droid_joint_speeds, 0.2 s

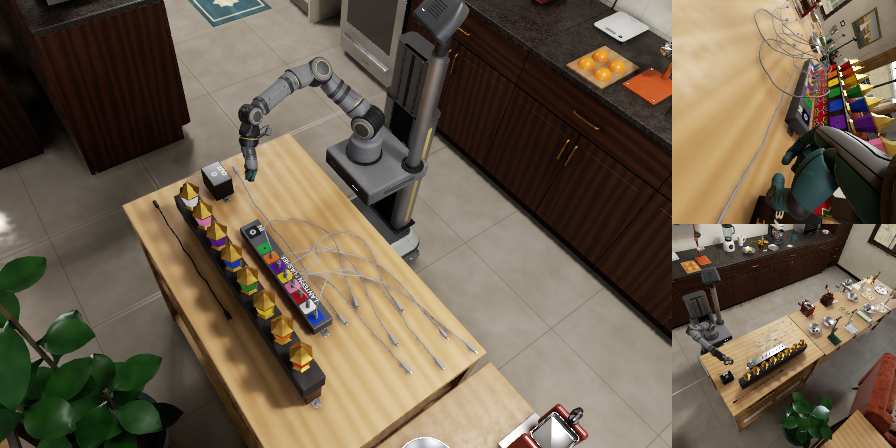R joints 64 50 80 86 -29 55 -68, 555 -33 79, 24 -18 -95, 33 94 -10, 7, tips 15 26 90, 15 54 92, 5 36 63. Torso joints 415. Base. Camera 1065 1100 1444, -38 -47 -80, -82 57 5

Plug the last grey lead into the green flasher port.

[0.12, -0.51, -0.17, 0.33, -0.10, -0.50, 0.67, 0.90, 0.000, -0.007, 0.000, 0.002, 0.005, 0.000, 0.000, 0.000, 0.000, 0.000, 0.000, 0.000, 0.00]
